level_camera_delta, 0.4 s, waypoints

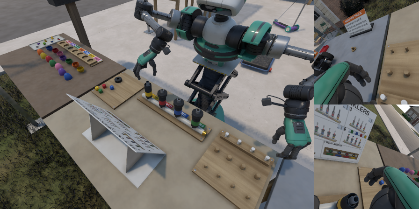R -74 509 685, 0 100 0, -97 0 -25, 69, tips 15 5 124, 24 88 125, 6 89 126, -10 40 65, -22 40 59. L 445 574 287, 0 100 1, 4 -1 100, 39, tips 15 -20 125, 24 -73 125, 6 -73 125, -10 -40 66, -21 -39 59. Base. Camera 699, -3 73 68, 100 3 0

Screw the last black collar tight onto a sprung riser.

R381551604501496501500t499500500i500500500m500500500r500500501l500500500 L500500500t500501500i500500500m500500500l500500500 B500500500
